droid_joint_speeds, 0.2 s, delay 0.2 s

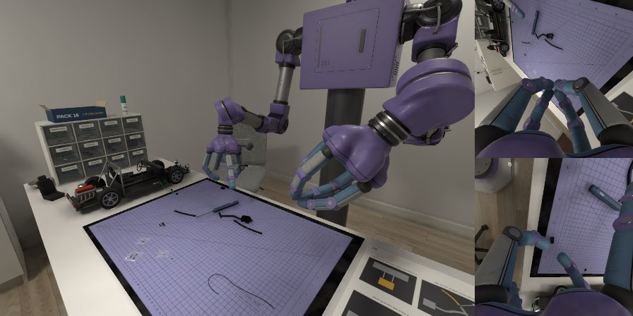R joints 2 6 108 50 -123 79, 517 -277 45, 18 3 -98, 82 -56 13, 26, tips 0 -23 163, 146 0 157, 0 23 163, -146 0 158. L joints 27 4 83 82 -115 20, 680 119 171, 21 -64 -74, -83 28 -47, 8, tips 0 14 179, 13 0 179, 0 -14 178, -13 0 179. Camera 1080 288 390, -72 -62 -31, -65 76 -3

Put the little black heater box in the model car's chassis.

[0.14, -0.02, -0.20, 0.16, -0.28, -0.50, 0.86, 0.000, 0.000, 0.000, 0.000, 0.000, 0.000, 0.000, 0.000, 0.000, 0.000, 0.000, 0.000, 0.00, 0.00, 0.00, 0.00, 0.00, 0.00, 0.96, 0.000, 0.000, 0.000, 0.000, 0.000, 0.000, 0.000, 0.000, 0.000, 0.000, 0.000, 0.000]
